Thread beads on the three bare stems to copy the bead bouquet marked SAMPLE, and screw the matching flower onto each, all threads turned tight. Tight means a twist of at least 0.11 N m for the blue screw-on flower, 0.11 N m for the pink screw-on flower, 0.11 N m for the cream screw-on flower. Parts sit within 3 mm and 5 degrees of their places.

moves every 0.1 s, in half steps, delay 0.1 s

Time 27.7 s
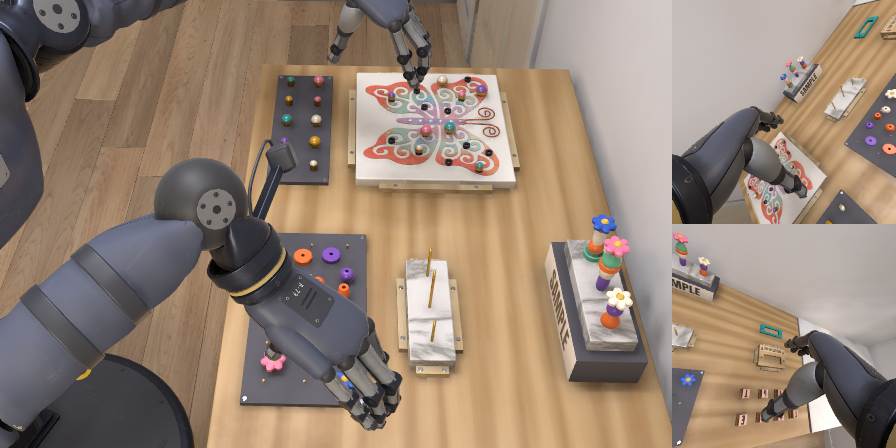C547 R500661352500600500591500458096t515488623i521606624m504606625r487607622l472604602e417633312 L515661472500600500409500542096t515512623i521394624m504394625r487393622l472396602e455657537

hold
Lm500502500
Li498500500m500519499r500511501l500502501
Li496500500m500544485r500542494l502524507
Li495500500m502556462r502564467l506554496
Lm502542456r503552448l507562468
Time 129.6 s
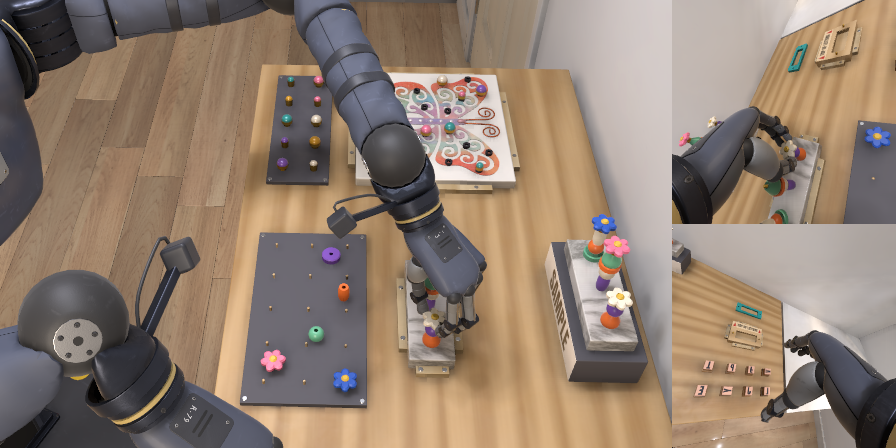C547 R481661324500600500591500458096t515488623i521606624m504606625r487607622l472604602e392636294 L533705401500600501438499578023t515474624i524436625m506436625r490459558l479460552e487640492

L500500504498540500500t500501500i500499500m500499500
L500500502498492502500t500502500i500498500m500498500
L500500502500452502500t500504500i500497500m500497500
L498500502500434500500t500504500i500496500m500496500
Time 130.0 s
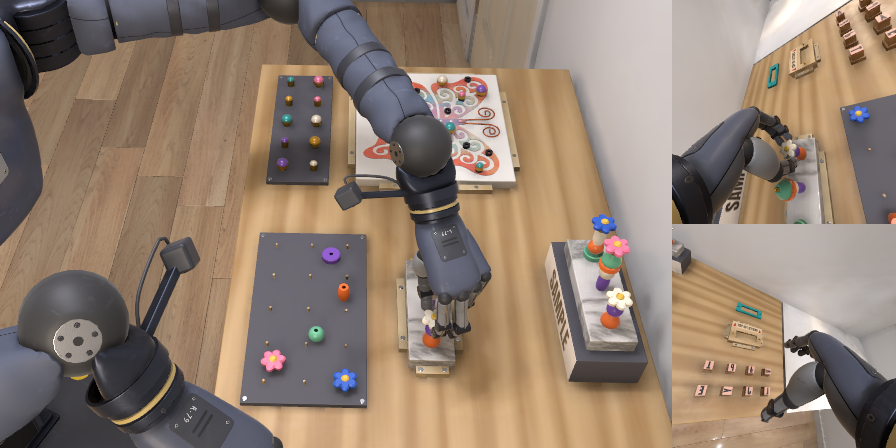C547 R481662324500600500591500458096t515488623i521606624m504606625r487607622l472604602e392636294 L533705401500600500458500591027t515476624i524434626m506434626r491460559l479460553e487643492

L500500500500430500500t500502500
L500500500500428500500
L502500500500418500500i500498500m500497500r500500502l500500502
L500498498500408500500r500500503l500501504
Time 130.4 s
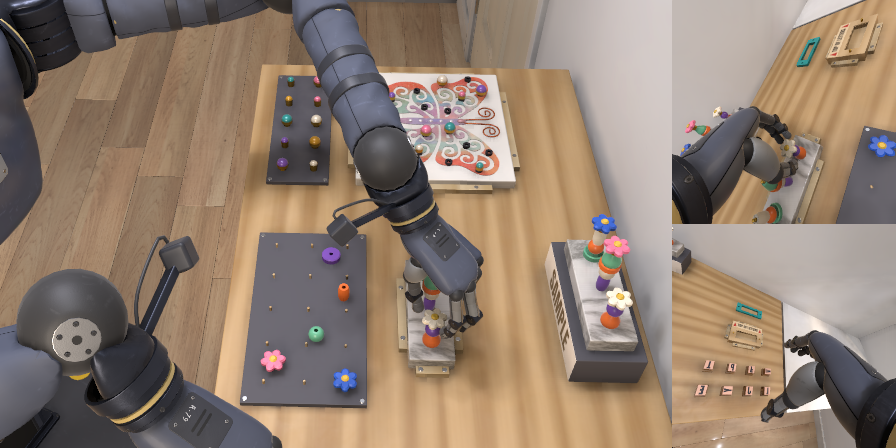C547 R481661324500600500591500458096t515488623i521606624m504606625r487607622l472604602e392636294 L533705401500600500420500560034t515479624i524430626m506430626r491460559l479460553e487639490

L500498496500398500500
L500500498500390500500i500499500r500500502l500501504e512500405
L500500498502386500500r500500502
L500500500502386500500t500498500i500503500m500502500r499499504l500500503
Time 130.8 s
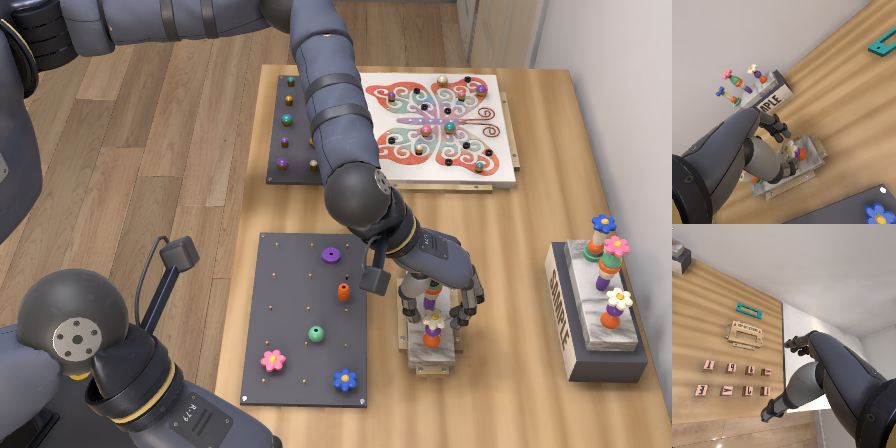C547 R481661324500600500591500458096t515488623i521606624m504606625r487607622l472604602e392636294 L533705401500600499400500492036t515479624i524428626m506428626r491460562l478461557e489639477

L496502498502400500500t500495500i500506500m500506500e493516402
L496502498502422502500
L498500500502452502500t500501500i500506500m500506500r500500501
L498500502500480502500t500502500i500506500m500506500l501500500
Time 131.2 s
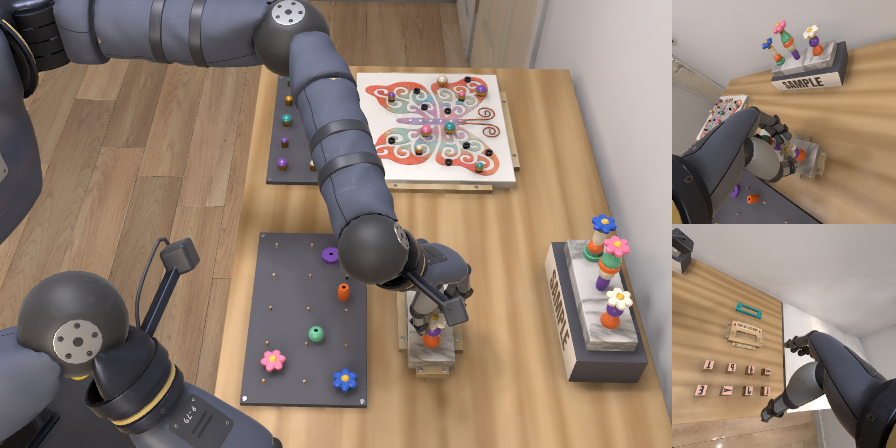C547 R481662324500600500591500458096t515488623i521606624m504606625r487607622l472604602e392636294 L533705401501600500430500429028t515476624i524433626m506432626r490460565l478461560e488641458

Li499506500m500501500
L498500500500500500500t500498500i499502499m500502499
Lt500492499i499503499m500503498r500500499l500500498
Lt501486497i499506497m500506497r500500497l500500497
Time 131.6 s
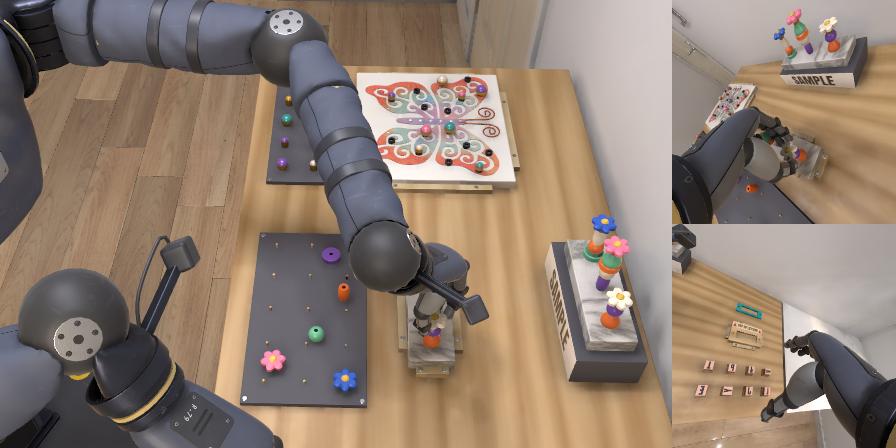C547 R481661324500600500591500458096t515488623i521606624m504606625r487607622l472604602e392636294 L533705401500600500437500423027t515478624i524437626m506435626r490460566l479461560e488642455

L498500498500520500500t501489498l501500497
L500500500500550500500t501491498i499506498m500505498r500500497l501499497
L500498500500580500500i499507498m500506498r500500497
L500500500500600500500t501490498l500500498e504478594
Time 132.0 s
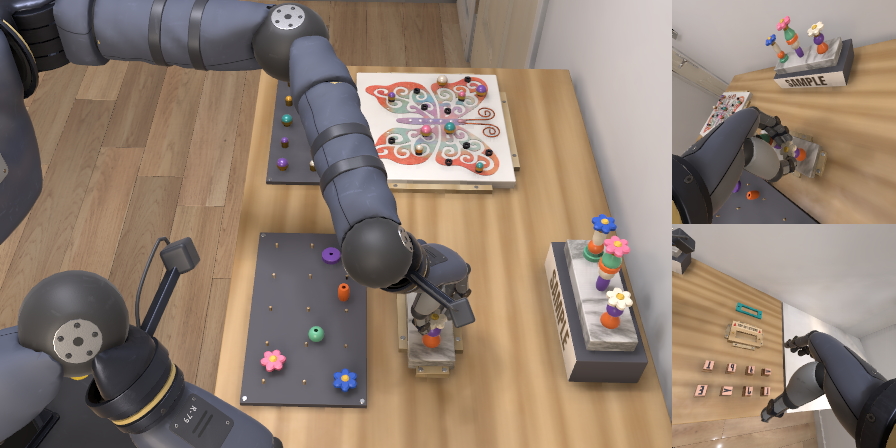C547 R481662324500600500591500458096t515488623i521606624m504606625r487607622l472604602e392636294 L533705401500600500425500434024t515475624i524436625m506435625r490460563l479461557e488642459

L500500500500610500500m500506498r500500497l500500498
L498498502500612502500t501488497i498507498m500507498l500500498
L498500502498608502500t501487497i498508498r500499497l500499498e490500591
L498500502498604500500l500499498e488492575
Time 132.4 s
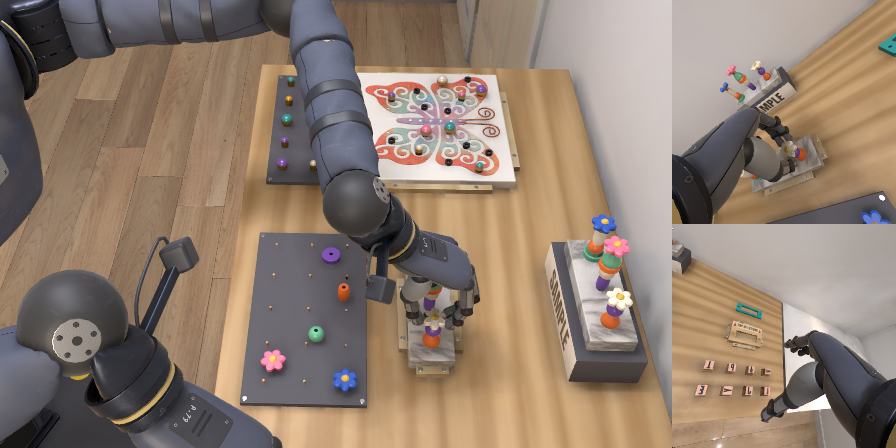C547 R481661324500600500591500458096t515488623i521606624m504606625r487607622l472604602e392636294 L533705401500600501400500506024t516475624i524437625m506436625r490460559l479460554e489639479

L498500502498594500500t500488497r500499498l500499498
L498500502500582500500e493498530
L500500502500572502500
L500500502498566502500t500492498i499506498m500505498r500499499
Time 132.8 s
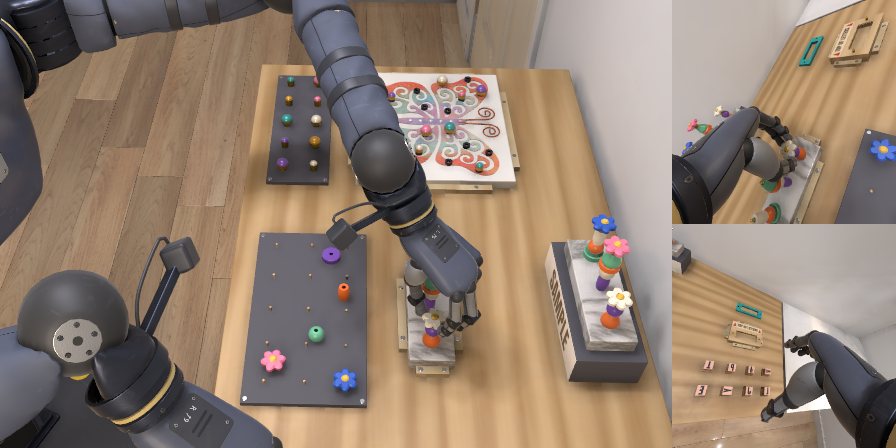C547 R481661324500600500591500458096t515488623i521606624m504606625r487607622l472604602e392636294 L533705401500600501427500568023t516474624i524436626m506435626r490459557l478459552e487638490

L500500504498562502500t500498500i500502500m500502500r500499500
L500500504498548500500t500501500i500499500m500499500r500500501
L500500502500502500500t500502500i500498500m500498500r500501501
L500500502500456502500t500503500i500497500m500497500
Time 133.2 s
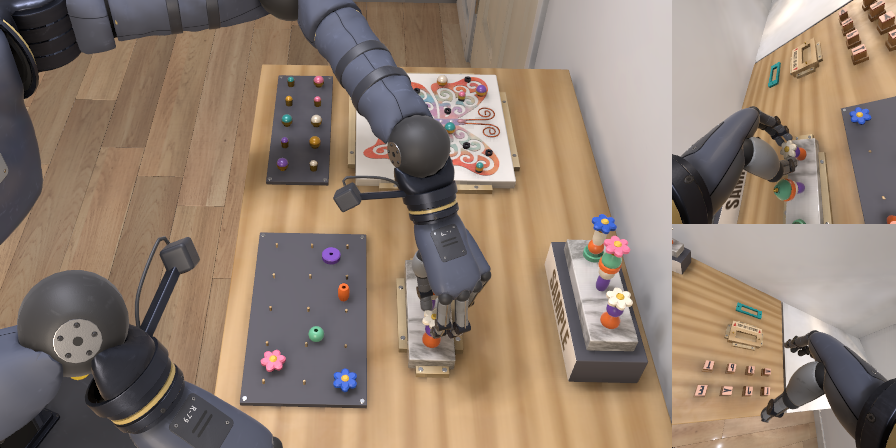C547 R481662324500600500591500458096t515488623i521606624m504606625r487607622l472604602e392636294 L533705401501600500463500593025t516475624i524435626m506434626r490458557l478459552e487642492

L500500502500436502500t500504500i500495500m500495500l500500501
L500500500500432500500t500503500i499493499m500494499r500500502e502496494
L500500500500430500500t499501500m500496499r499499505l501502505
L500500498500420500500i500498500r500501506l500501504
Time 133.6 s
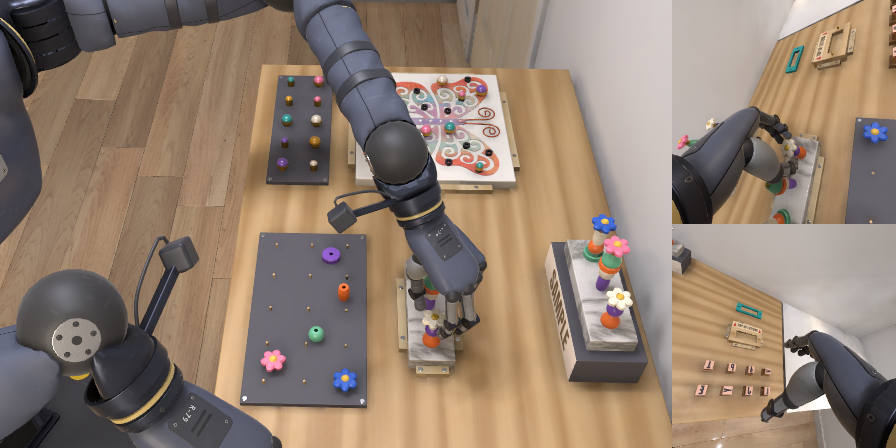C547 R481661324500600500591500458096t515488623i521606624m504606625r487607622l472604602e392636294 L533705401500600500431500572034t516479624i524429626m506429626r490459558l478459552e487639492

L500500498500408500500r500501504l500501502
L500498498500398500500r500501503l500500502
L500500498500392500500i500501500r500500502e512498409
L500500498502388500500r500500502
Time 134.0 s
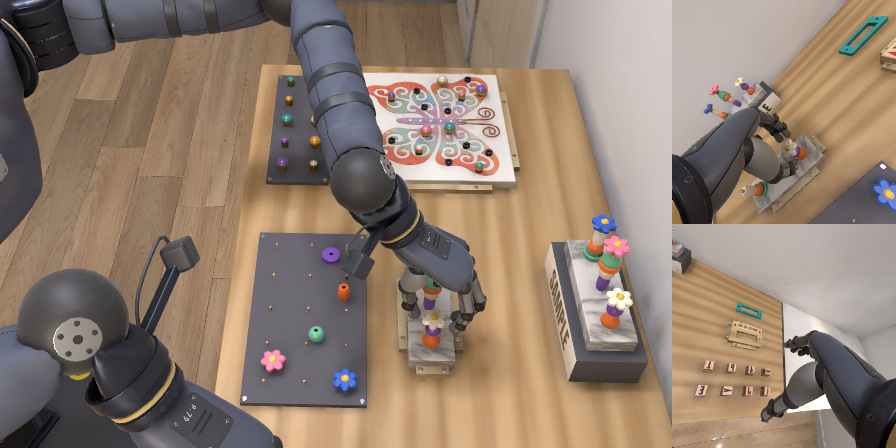C547 R481661324500600500591500458096t515488623i521606624m504606625r487607622l472604602e392636294 L533705401500600499401500516036t515479624i524427626m506427625r490460564l478460556e488640483

L500500498502386500500l500500502
L498500500502396500500t500495500i500506500m500505500r500500501l501501502
L496500500502416502500e492516418
L496500500502444502500i500506500
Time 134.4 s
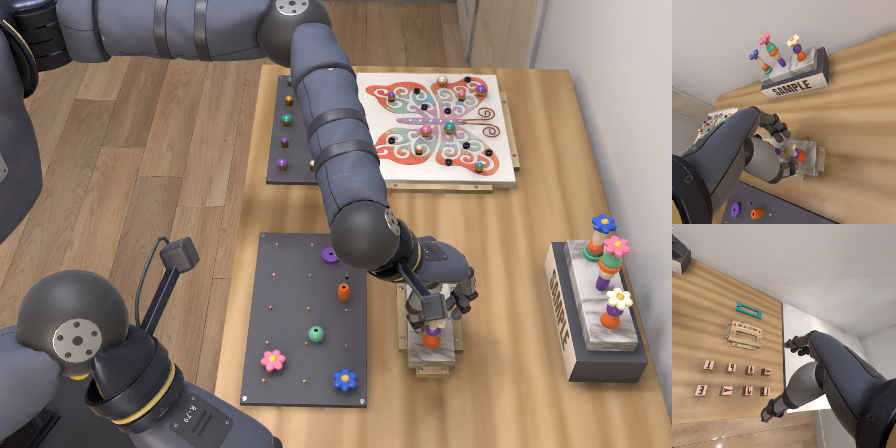C547 R481661324500600500591500458096t515488623i521606624m504606625r487607622l472604602e392636294 L534705401501600499419500441034t515478624i524429626m506428625r490460566l478461559e489642462

L498502500t501501500i500506500m500505500
L500502500500494500500i500506500
Li500501500m500505500
Lt500495499i499502499m500501499
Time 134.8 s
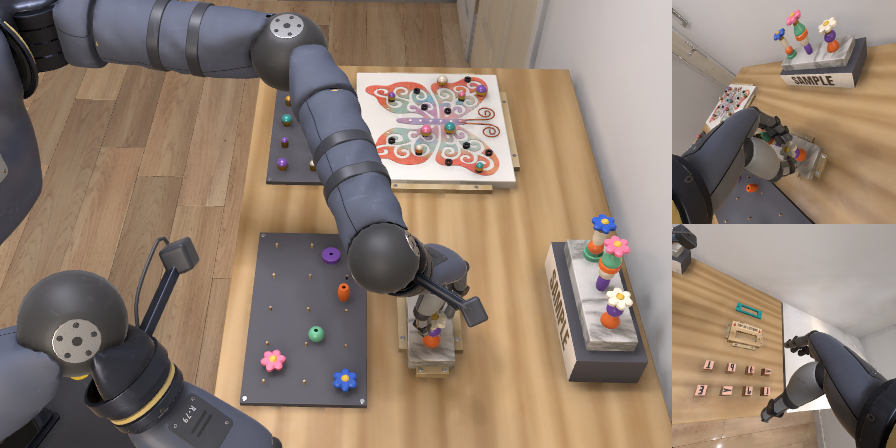C547 R481661324500600500591500458096t515488623i521606624m504606625r487607622l472604602e392636294 L533705401501600500437500423027t515477624i524436626m506434625r490460566l479461559e488644455

L498500498500516502500t501489498i499504498m500502498r500499498l500499498
L498500498500544502500t501486497i499507498m500504498r500500497l500500497
Re500498500 L500500500500574500500t500491498i499506498e507480568
L500500502500596500500i499507498r500500497l501500497
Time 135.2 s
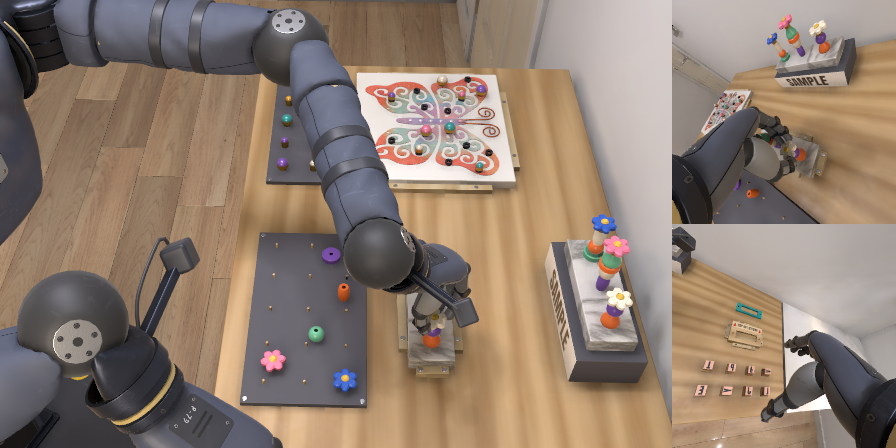C547 R481662324500600500591500458096t515488623i521606624m504606625r487607622l472604602e392636294 L533705401500600500426500432024t515474624i524436625m506434625r490460564l479461558e488643459

L500500502500608500500t501491498r500500497
L498500502500614500500t501489498l501499498e495492604
L498500502498614500500t501487497i499507498m500505498r500500497l500500498
Re500502500 L498500502498610502500i499508498m499506498l500500498e488496581
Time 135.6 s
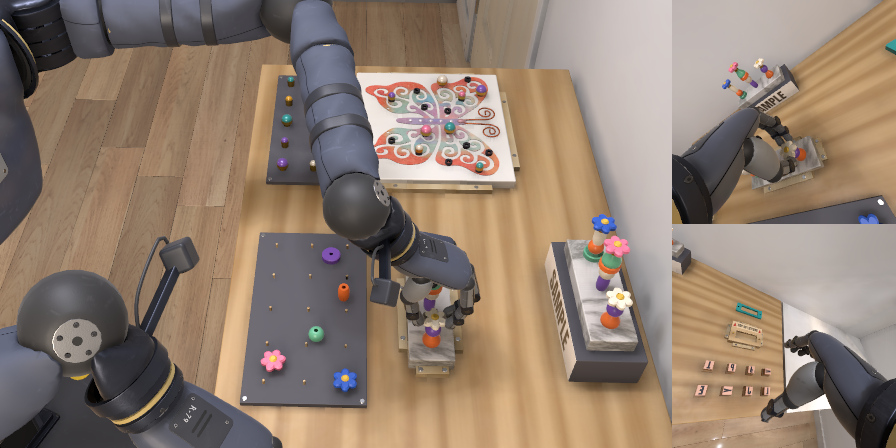C547 R481661324500600500591500458096t515488623i521606624m504606625r487607622l472604602e392636294 L533705401500600501400500501024t516475624i524436625m506435625r490460561l479461555e489640478

L498500502498602502500r500499497l500500498e489488555
L500500502498586500500t500488497l500499498
L500500502498574500500
L500500502500568500500t500492498i499506498m500505498
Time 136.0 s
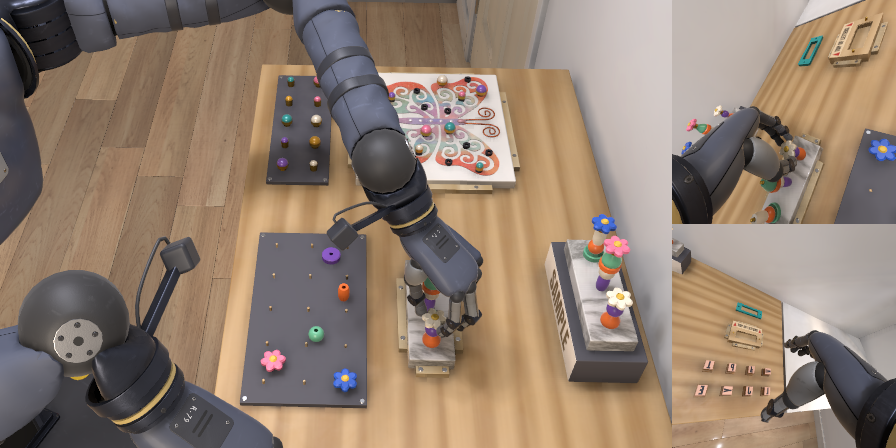C547 R481662324500600500591500458096t515488623i521606624m504606625r487607622l472604602e392636294 L533705401500600500427500568023t516474624i525436626m506435625r491459558l479460552e487639491

L502500502500562500500t500498500i500502500m500501500l500501501
L502500502498546500500t500501500i500499500m500499500r500500501
L500500502498502502500t500502500i500497500m500497500
L500500502500458502500t500503500i500496500m500496500e498470502
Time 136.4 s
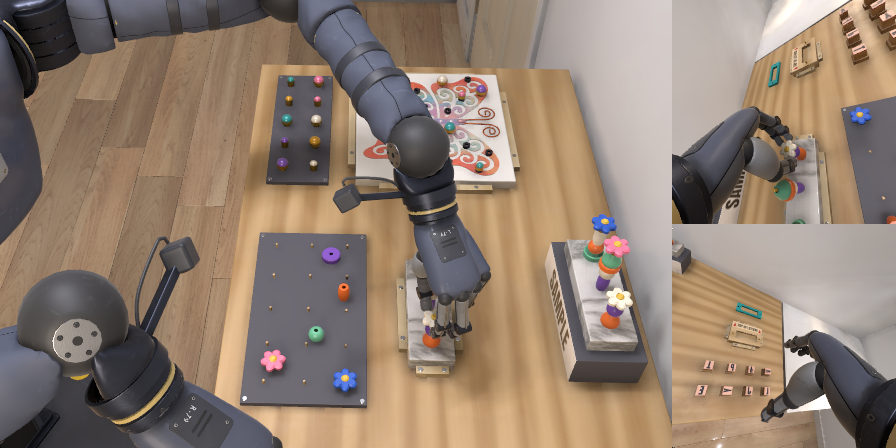C547 R481661324500600500591500458096t515488623i521606624m504606625r487607622l472604602e392636294 L533705401501600500463500593025t516475624i525435626m506434625r491459558l479460552e487643492

L500500502500436500500t500504500i500496500m500496500e500468498
L500498500500432500500t500502500
L500500500500430500500
L500500498500420500500i499497500m500499500r500500502l500500503
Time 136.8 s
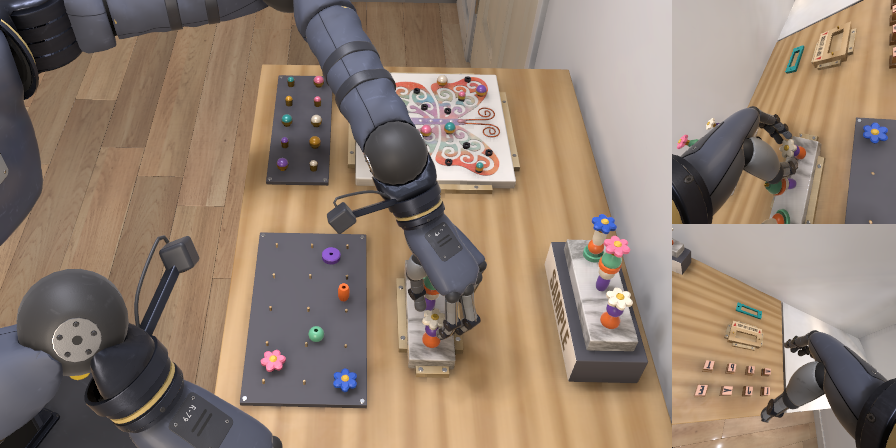C547 R481661324500600500591500458096t515488623i521606624m504606625r487607622l472604602e392636294 L533705401500600500431500572033t515478624i525430626m506430625r491459559l479461553e487638491

L500500498500408500500m501499500r500501504
L500498498500398500500m501499500
L500500498500392500500r500501503l500500502e512500409
L500500498502388500500m500499500
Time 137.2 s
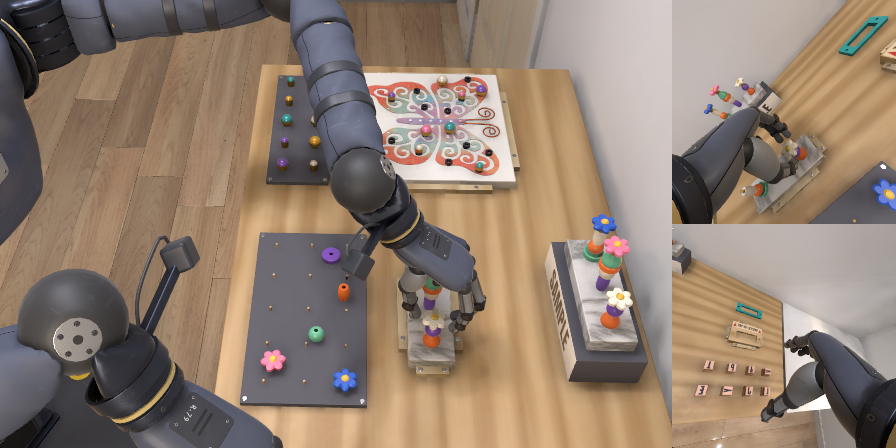C547 R481661324500600500591500458096t515488623i521606624m504606625r487607622l472604602e392636294 L533705401500600499401500516035t515478624i524428626m506429625r491460562l478461555e488638482

L500500500502386500500r500500502l500500502
L498502500502396500500t500496500i500506499m500505500r499499503l501500503e495516398
L498502498502416502500m500505500
L496500500502444502500i500506500
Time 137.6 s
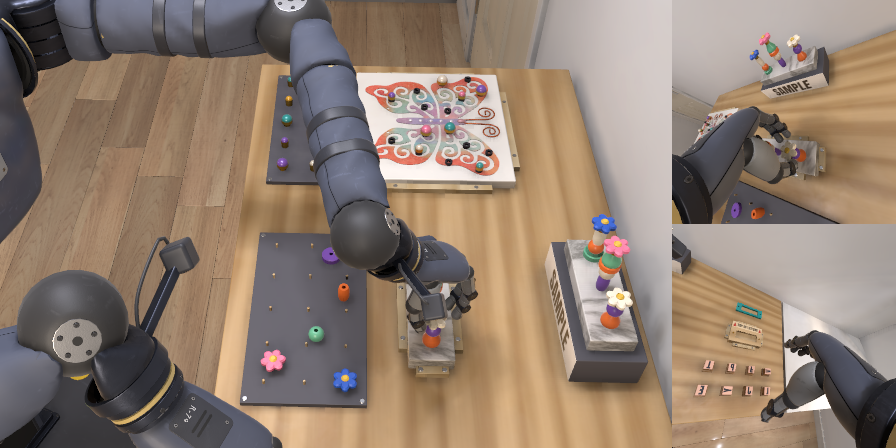C547 R481662324500600500591500458096t515488623i521606624m504606625r487607622l472604602e392636294 L534705401501600499419500441034t515478624i524429626m506429625r490460564l478461558e489640462

Lt500502500i500504500m500505500
L498500502500494500500i500504500m500505500
Li500505500m500505500
Lt500498500i499501500m500501500
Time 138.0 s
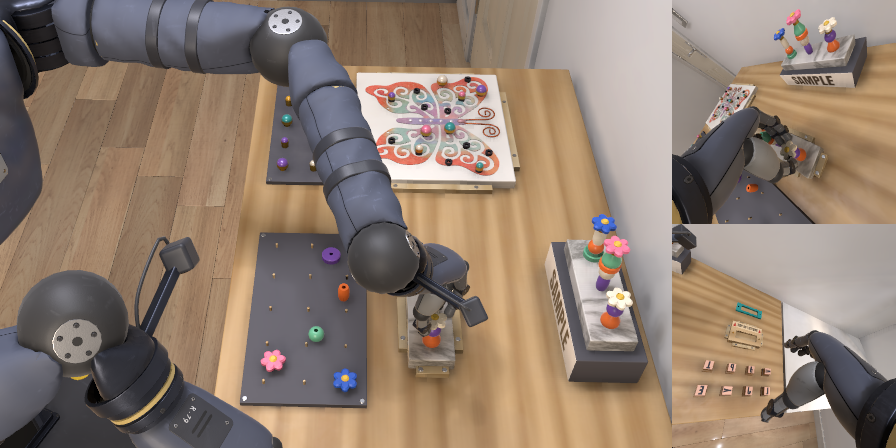C547 R481661324500600500591500458096t515488623i521606624m504606625r487607622l472604602e392636294 L533705401500600500437500423028t515478624i524435625m506435625r490460566l479461559e488642455

L500500498500516500500t500491499i499502499m500502499r500500499l500500499
L500500498500544500500t501486497i499505498m500505497r500500497l500500497
L500500500500574500500t501486497i499507498m499507497
L500500500500596502500t501486497i499508498m499508497r500500497e506482586
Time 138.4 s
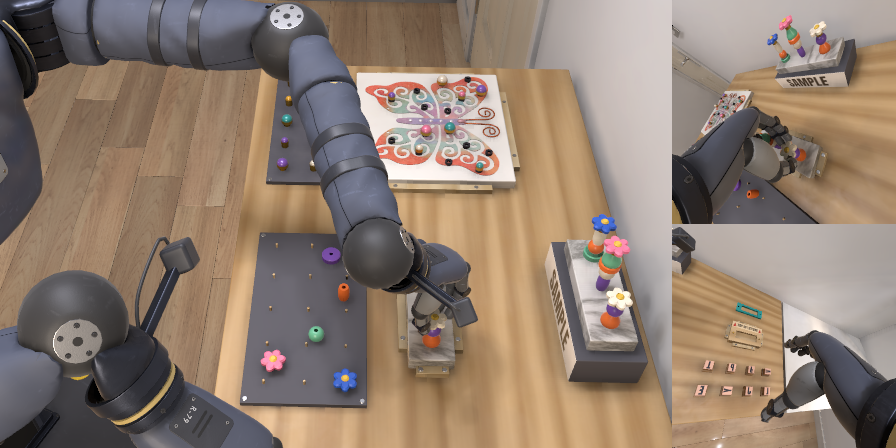C547 R481662324500600500591500458096t515488623i521606624m504606625r487607622l472604602e392636294 L533705401500600500426500432025t515475624i524436625m507435625r490460565l479461558e488641459

L500500500500608502500r500500497l501499498
L498500500498612500500l501499498e495490604
L498500502498610500500r500500497l501499498
L498500502500606500500r500499497l500500498e488496579
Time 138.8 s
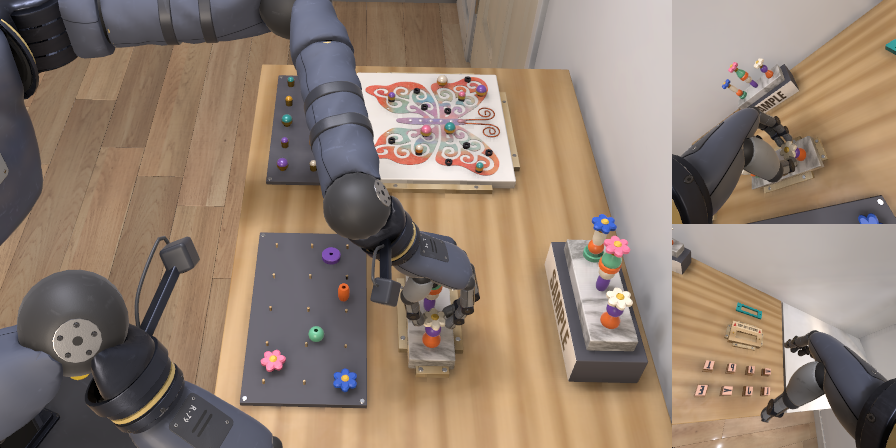C547 R481661324500600500591500458096t515488623i521606624m504606625r487607622l472604602e392636294 L533705401500600500400500501024t515475624i524436625m506436625r490460561l479460555e489638478

L498500502500598500500e489492557
L498500502498584502500t500487497r500499497l500500498
L500502502498574502500
L500500504498568500500t500490498i499507498m500506498
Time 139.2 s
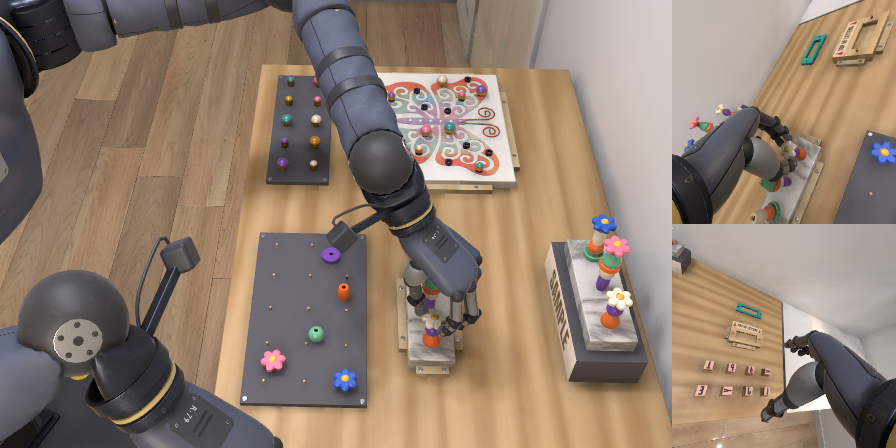C547 R481661324500600500591500458096t515488623i521606624m504606625r487607622l472604602e392636294 L533705401500600501425499566024t515474624i524436625m506435625r490459558l479460553e487637490

L500500504500564500500t500496499i500502499m500502499r500500501
L500500502500554500500t500501500i500499500m500499500l500500501
L500500502498512502500t500502500i500498500m500498500e500500498
L500502502498464502500t500503500i500497500m500497500
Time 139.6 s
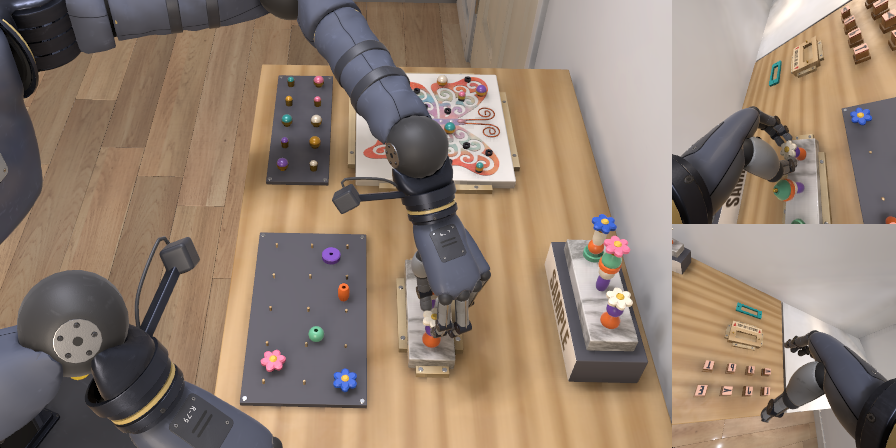C547 R481662324500600500591500458096t515488623i521606624m504606625r487607622l472604602e392636294 L533705401501600501462500593026t516475624i524435625m506434625r490459558l479460552e487642492

L500502502500438500500t500504500i500496500m500496500
L498502500500434500500t500503500i500494500m500495500r500500502l500500502e500494498
L500500498500434500500t500501500i499494500r500501504
L502500500500424500500i500497500r500501504l501502503
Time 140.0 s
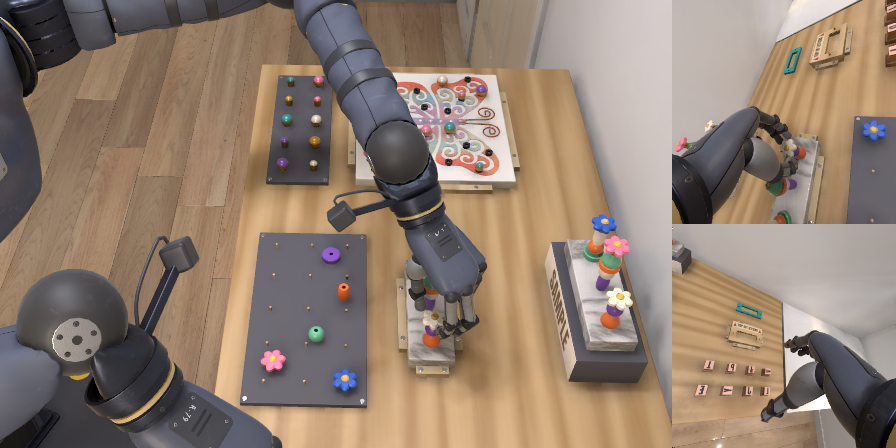C547 R481661324500600500591500458096t515488623i521606624m504606625r487607622l472604602e392636294 L533705401500600500433500574034t516479624i524430625m506430625r490459559l478460553e487638492

L502496498500412500500m501499500r500501504l501502503
L500498498500402500500i500501500r500499503l501501503
L500500498500394500500r500500502
L500500498502388500500r500500502l500500502
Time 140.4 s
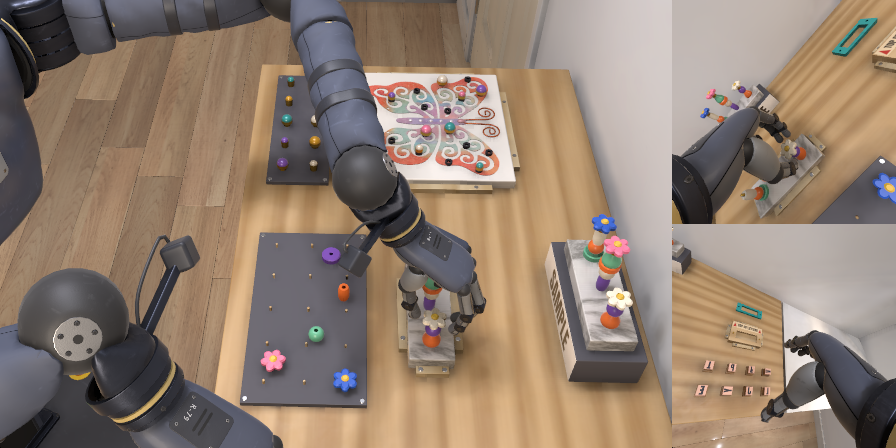C547 R481661324500600500591500458096t515488623i521606624m504606625r487607622l472604602e392636294 L533705401500600500402500522036t516479624i524427625m506428626r490460564l479461557e488639483

L500500498502386500500e503508392
L498500498502392500500t499495500i500505500m500506500l500500501
L498500500502410500500
L496502500502436502500i500505500m500506500
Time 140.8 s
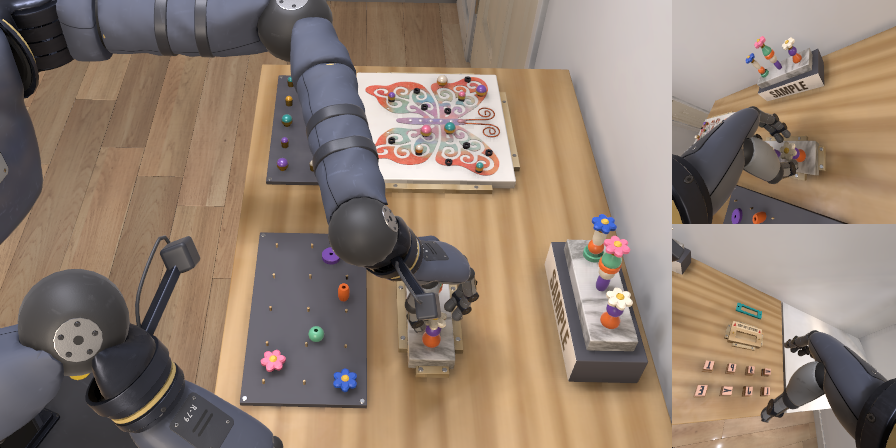C547 R481661324500600500591500458096t515488623i521606624m504606625r487607622l472604602e392636294 L534705401501600499417500445034t515478624i524428626m507429626r490460566l479461559e489641463

L498502502500466502500t500501500i500505500m500506500
Li500505500m500501500
Li500506500
Lt501498500i500501500m500503499
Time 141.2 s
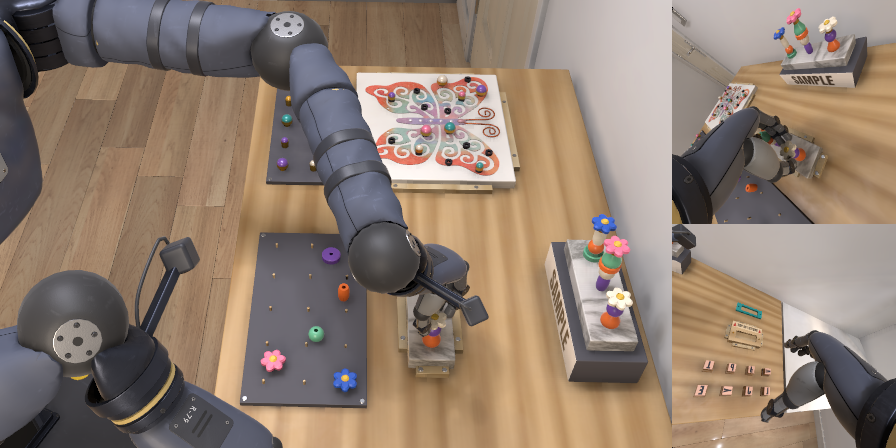C547 R481661324500600500591500458096t515488623i521606624m504606625r487607622l472604602e392636294 L533705401500600500437500422027t514477624i524435626m507434626r490460566l479461559e488643456

L498500498t501492499i499503499m499506498r500500499l500499499
Lt501487497i499504498m499507497r500500497l501500497
L500500498500520500500i499505498m499506498
Re500500500 L500500500500550500500i499506498m500507497r500500497l501500497e506482542
L500500500500580500500m500507498r500500497l500500497
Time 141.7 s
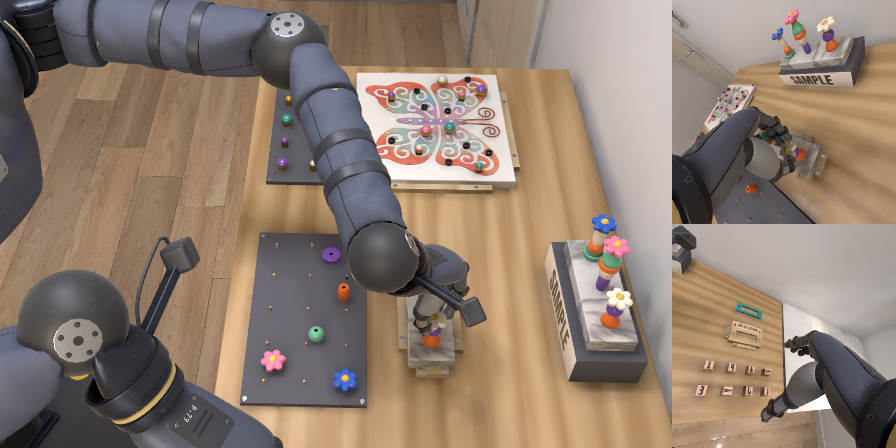C547 R481662324500600500591500458096t515488623i521606624m504606625r487607622l472604602e392636294 L533705401500600500433500426024t515474624i524435625m506435625r490460563l479461557e488643457

L500500500500600500500r500500497
L500500500500610500500t500489498r500500497l500500498e499486604
L498500502500612500500t500487497i499507498m500508497r500500497l500499498
L498500502500608500500t500486497e490494589
